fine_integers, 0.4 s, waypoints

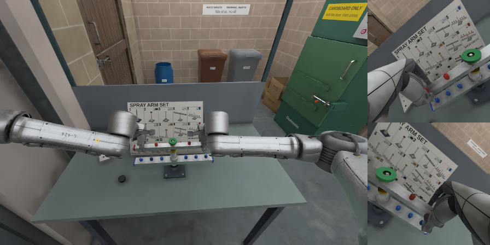R 636 -119 171, 0 0 -100, 100 1 0, 11, tips 16 31 122, 18 68 124, 7 48 68, -11 47 60. L 635 146 184, 0 0 -100, -100 -1 0, 11, tips 15 -31 134, 17 -68 135, 7 -48 68, -11 -47 60. Base. Head -4 37. Camera 144 -5 674, 80 -5 -60, -6 -100 0
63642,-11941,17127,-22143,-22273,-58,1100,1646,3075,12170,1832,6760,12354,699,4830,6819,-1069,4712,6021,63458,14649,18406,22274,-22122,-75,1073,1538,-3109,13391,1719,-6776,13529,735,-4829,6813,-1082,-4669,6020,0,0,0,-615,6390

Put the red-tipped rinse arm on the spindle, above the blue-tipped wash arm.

63610,-11968,15672,-22312,-22146,-87,0,1724,4069,11929,2023,5663,11907,699,4832,6810,-1068,4719,6024,63487,14522,16854,22126,-22233,-74,0,1626,-4837,12895,1862,-5163,12942,734,-4838,6816,-1081,-4677,6023,-72,-65,-1,-620,6391
